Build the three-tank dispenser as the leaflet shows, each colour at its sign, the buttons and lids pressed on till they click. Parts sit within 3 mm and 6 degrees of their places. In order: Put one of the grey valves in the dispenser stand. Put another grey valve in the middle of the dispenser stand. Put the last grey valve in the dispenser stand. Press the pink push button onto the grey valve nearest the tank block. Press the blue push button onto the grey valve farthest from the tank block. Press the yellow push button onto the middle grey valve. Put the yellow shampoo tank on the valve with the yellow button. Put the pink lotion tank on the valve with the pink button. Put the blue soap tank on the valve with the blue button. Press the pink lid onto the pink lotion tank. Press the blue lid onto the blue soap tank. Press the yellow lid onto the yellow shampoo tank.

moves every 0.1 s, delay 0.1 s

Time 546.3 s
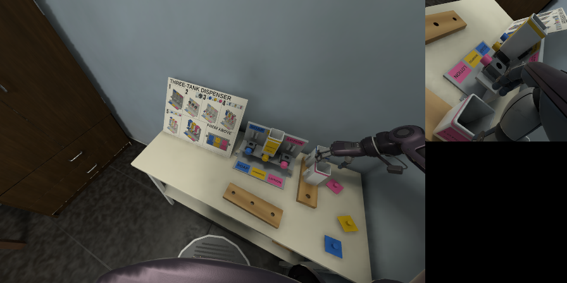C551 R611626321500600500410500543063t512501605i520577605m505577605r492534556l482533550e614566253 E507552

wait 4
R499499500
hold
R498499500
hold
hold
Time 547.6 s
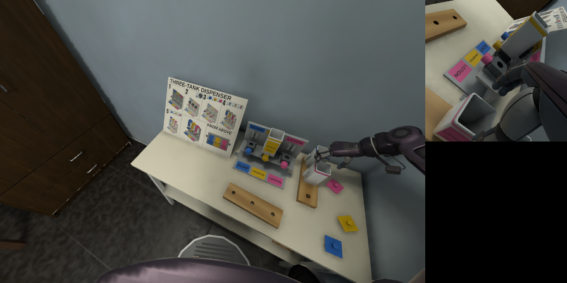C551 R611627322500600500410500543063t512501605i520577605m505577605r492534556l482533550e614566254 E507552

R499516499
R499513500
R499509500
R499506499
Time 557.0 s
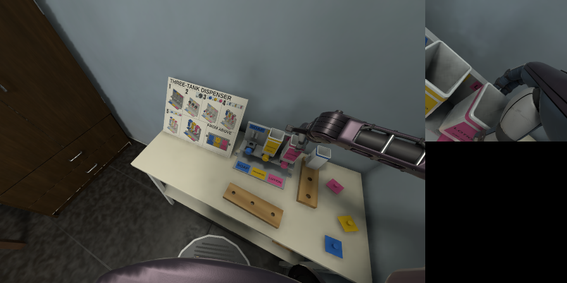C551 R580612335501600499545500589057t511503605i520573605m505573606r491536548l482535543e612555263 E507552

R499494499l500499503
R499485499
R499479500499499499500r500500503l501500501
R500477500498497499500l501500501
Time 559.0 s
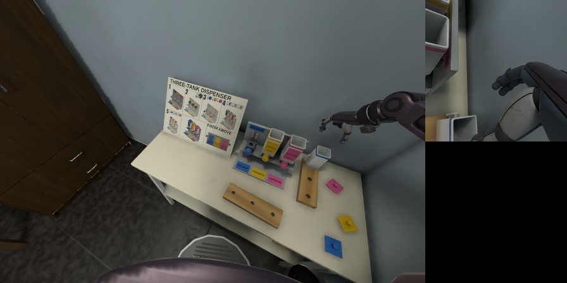C551 R613608341513599493457512589063t512501605i520577605m506577605r491534555l482533550e614554259 E507552

R509517498506481499500
R508517498506481499500
R506516498506481499500
R505516498506481499500
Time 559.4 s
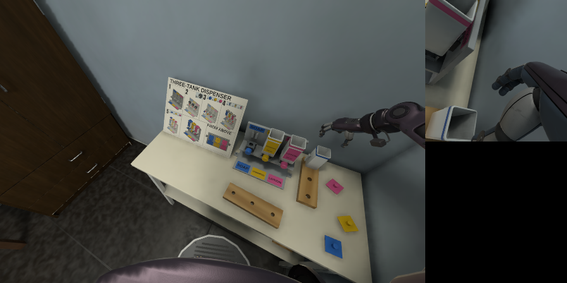C551 R617615341514599504435506575063t512501605i520577605m506577605r491534555l482533550e613559260 E507552

R504515498507481498500
R503514498507481498500
R502513498506483498500
R501513498505486499500
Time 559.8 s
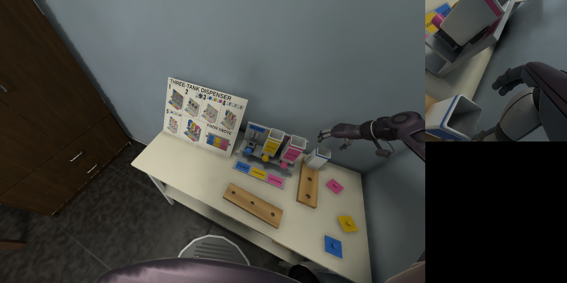C551 R620623341513597518415501553063t512501605i520577605m506577605r491534555l482533550e611565264 E507552

R500510498504491499500
hold
R499500499
hold
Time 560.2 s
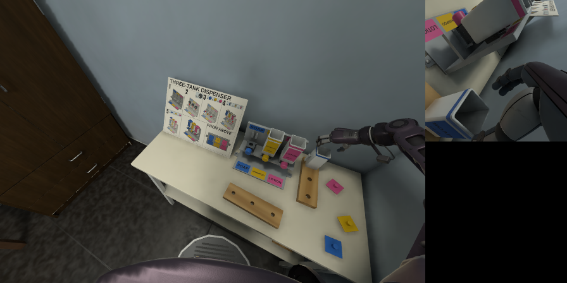C551 R620626340511596524410500543063t512501605i520577605m506577605r491534555l482533550e610567265 E507552

hold
R499504500
R499511499
R499517499499500499500
R499518499
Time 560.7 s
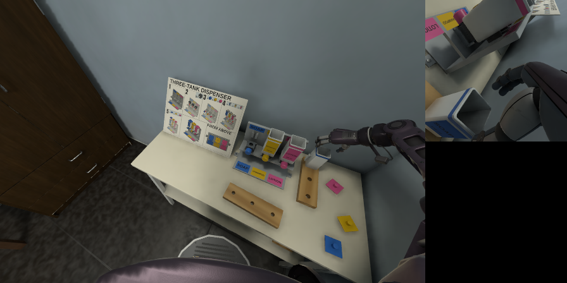C551 R620629340511596524410500544063t512501605i520577605m506577605r491534555l482533550e609569266 E507552

R499516499
R499514499500500500500
R499509499
R499506499
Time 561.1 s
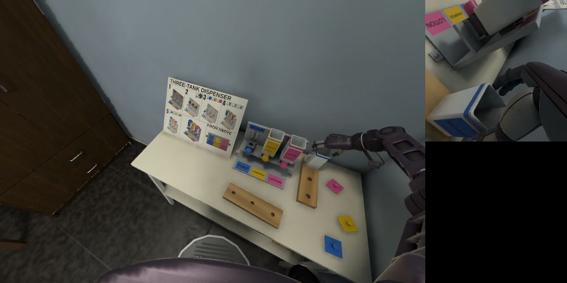C551 R620636340512597523410500543063t512501605i520577605m506577605r491534555l482533550e606573268 E507552

R499503499
hold
hold
Ri500499500m500499500
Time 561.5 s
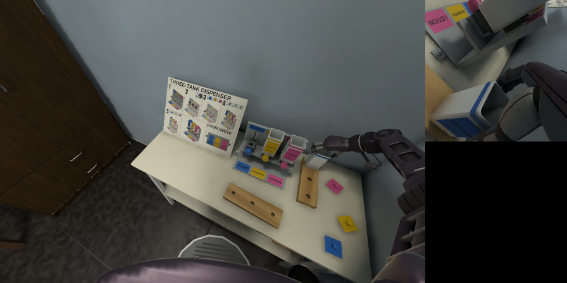C551 R620637340512597523410501544063t512501605i520577605m506577605r491534555l482533550e606573269 E507552

Rt500504500i500495500m500495500
hold
Ri500495500m500495500
Rt500503500i500495500m500495500
Rt500504500i500495500m500495500
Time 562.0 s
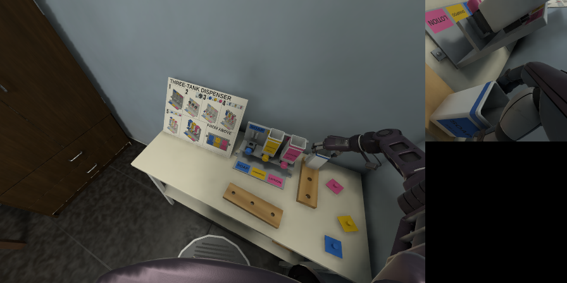C551 R621637340512597523410501544055t512505605i520572605m506572605r491534555l482533550e606573269 E507552

Ri500495500m500495500
Rt500503500i500495500m500495500
Rt500504500i499498500m500498499
Rt501513499i499494499m500494498r500500498l500500498
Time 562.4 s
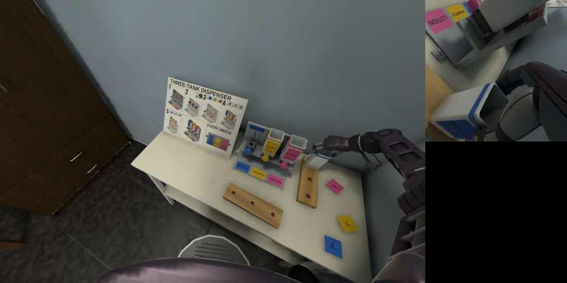C551 R621637340512597523410501544049t513506605i520568605m506568606r491534555l482533550e606573269 E507552

Rt501522497i499491499m499491498l501500498
R498498499t501524497i499490499m499490498r500500497
R498495499t501524496i499488498m499488497l501501498
R499491499i499487498m500487497r500500498
R499487499r500500498l500500498
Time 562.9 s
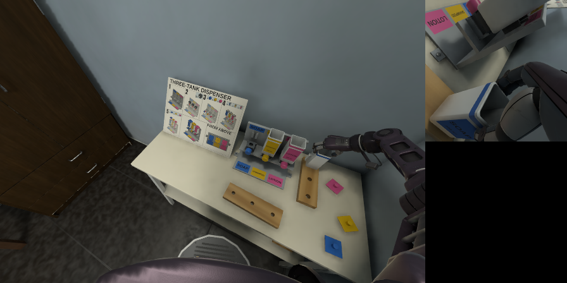C551 R620636340512597523410501544047t512508605i520568605m505568605r491534553l482533547e606573268 E507552

R499485499r500500498l500500498e505489497
R499483499
R499486499r500500498l500500498
hold
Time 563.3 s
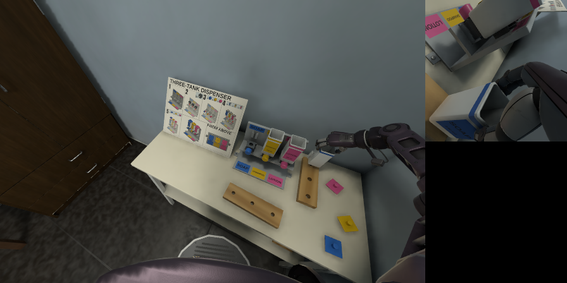C551 R620630340512597523410501544046t512508605i520567605m505567605r492534551l482534545e608569267 E507552

Rt501524496r500501498l500501498
R498499500
hold
R498490499
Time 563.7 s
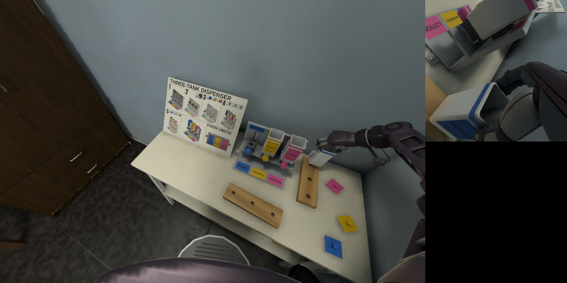C551 R620630340512597523410501544046t512508605i520567605m505567605r492534548l482534543e609568266 E507552

R498477499r500501499l500501499
R496462498500502501500
R493452497498504502500
R488445496497507503500
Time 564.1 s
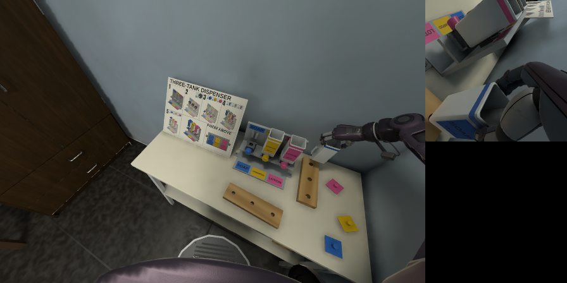C551 R620619340511597523411500545046t512508605i520567605m505567605r492535548l481535543e611564263 E507552

R484444495496511505500
R479446494495513505500
R475448494494514506500e506480486
R469451493493515505500e503482489
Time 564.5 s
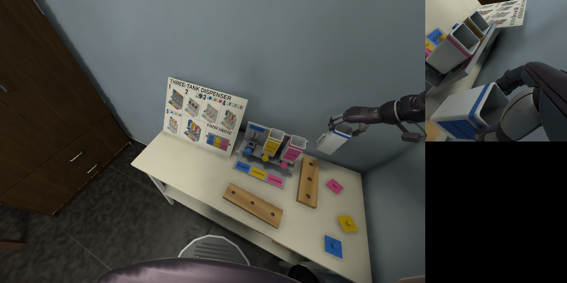C551 R613597338508599515419498558046t512508605i520567605m505567605r492535547l481535542e614556257 E507552

R464454493493516505500e502483491
R459459492493517504500
R456464492493517504500
R452470492493518503500
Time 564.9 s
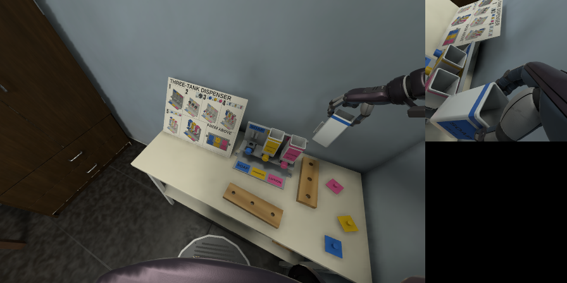C551 R598579335505600504434500575046t512508605i520567605m505567605r492535547l481535542e616549253 E507552

R449476493494519501500
R447484495494519500500
R448490497495520499500e492487519
R450497499496520498500e489479521
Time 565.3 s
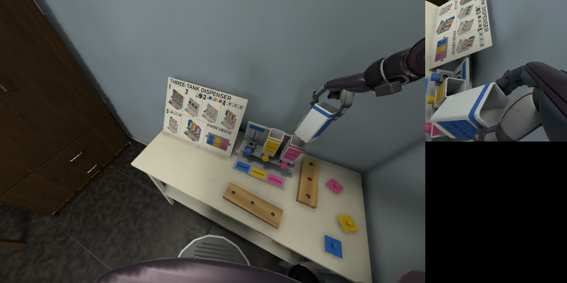C551 R578571333504600495456507590046t512508605i520567605m505567605r492535547l481535542e615544256 E507552

R452502500497519497500e486475523
R455508502497519496500e481474528
R459513505498519495500e477473530
R463517507499519494500e472471531
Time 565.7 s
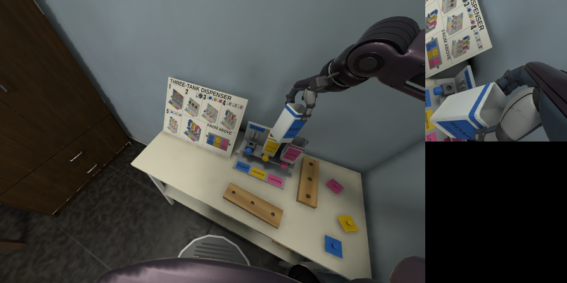C551 R559572333507599489482513598046t512508605i520567605m505567605r492535547l481535542e609535266 E507552

R467519509501519494500e468472531
R472522511502519493500e464476532
R477525513502519493500e460479531
R482527516503519493500e456482531
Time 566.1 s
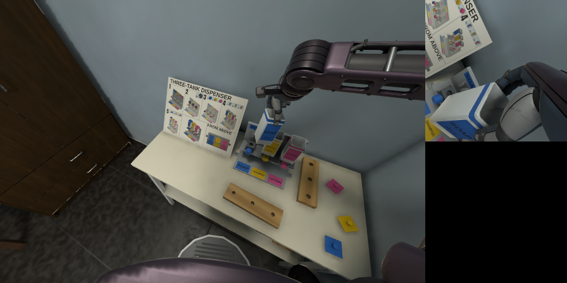C551 R547581337514598487510512599046t512508605i520567605m505567605r492535547l481535542e596524279 E507552

R487528517503518493500e455487528
R492528519504518493500e458497527
R496529520505518493500e461507526
R501527520504513495500e469509521
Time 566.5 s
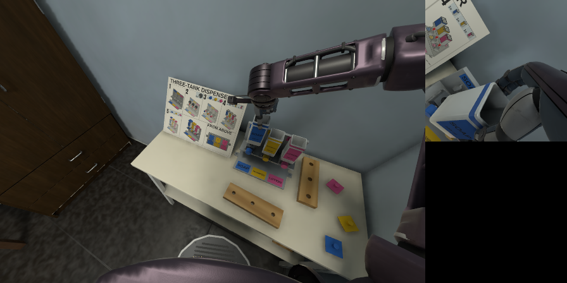C551 R543593345520597486537505593046t512508605i520567605m505567605r492535547l481535542e578518292 E507552

R504523518502507497500e480510514
R504515512e491508508
hold
R499500500
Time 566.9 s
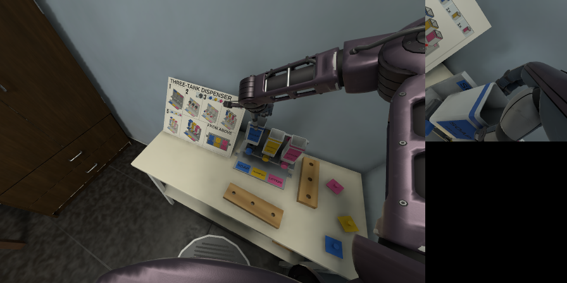C551 R545602351522597487546502589046t512508605i520567605m505567605r492535547l481535542e569523298 E507552

hold
hold
hold
R500501501
R500503502
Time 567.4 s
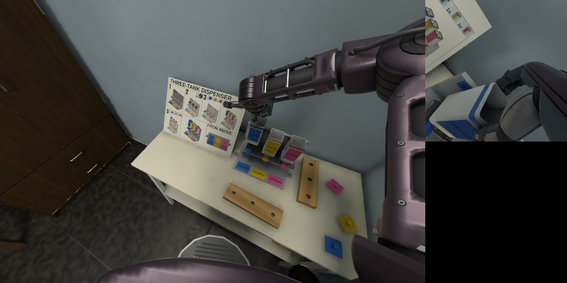C551 R545602352522597487545502589046t512508605i520567605m505567605r492535547l481535542e569523298 E507552

R500504502501500500500
R500504502
R500505500
R499505499
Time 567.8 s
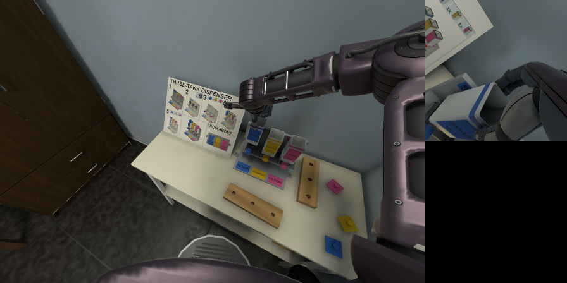C551 R545604353522597488545501589046t512508605i520567605m505567605r492535547l481535542e569524299 E507552

R498507499
R498508499
R499510499
R499510499
